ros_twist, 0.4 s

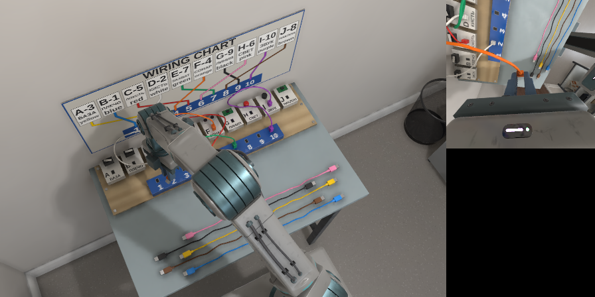R 519 159 231, -20 4 -98, -91 -37 17, 14. Base. Camera 41 237 1358, 39 -20 -90, -44 -90 1

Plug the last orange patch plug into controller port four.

twist: {linear: {x: 0.149, y: -0.185, z: -0.065}, angular: {x: -0.79, y: -0.34, z: -0.33}}
gripper: {position: 0.000}
cmd_vel: {linear: {x: 0.000, y: 0.000}, angular: {z: 0.000}}
